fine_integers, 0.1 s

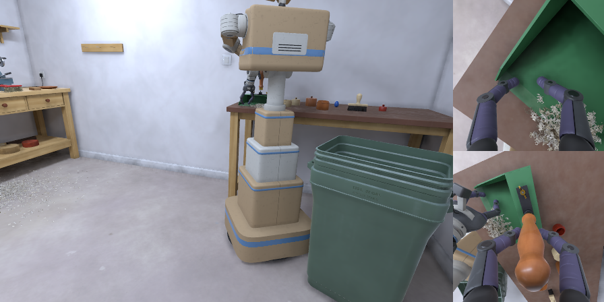R 474 -87 1060, 1 -3 -100, 61 -79 3, 25, tips 0 -19 146, 0 23 146. L 417 44 879, 31 5 -95, 15 -99 0, 30, tips 0 23 145, 0 -24 146. Base. Camera -1359 620 1116, 92 -22 -32, -23 -97 2
47425,-8663,106011,29504,9970,30,2454,0,-1856,14566,0,2258,14634,41721,4379,87881,-30672,-2335,-4873,3027,0,2287,14541,0,-2400,14635,0,0,0

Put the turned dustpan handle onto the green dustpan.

47693,-8507,105983,29531,9837,144,973,0,833,13227,0,-1916,12357,41717,4456,87360,-30637,-2346,-4837,3037,0,2587,14741,0,-2142,14645,3,7,2
